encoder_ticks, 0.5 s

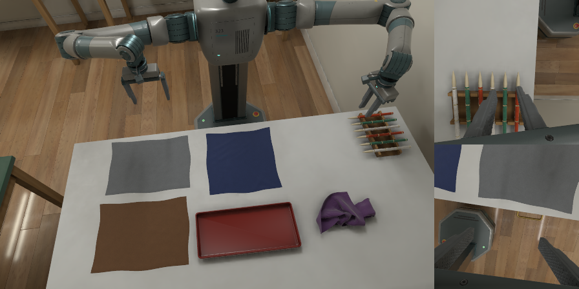R joints 120 77 -92 136 -65 103 -118, 363 -375 1073, 0 0 -100, 0 -100 0, 128. L joints 113 79 -107 108 96 -94 -52, 490 516 984, 0 -1 -100, -99 -15 0, 38. Torso joints 663. Base. Camera 1136 -133 1934, -51 1 -86, 11 99 -6
3410,2922,1001,3600,1304,3222,710,128,3338,2942,832,3282,3145,977,1458,38,663,0,0,2048

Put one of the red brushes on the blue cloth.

3410,2921,1001,3599,1304,3222,709,128,3307,3017,836,3231,3100,987,1255,35,663,0,0,2048
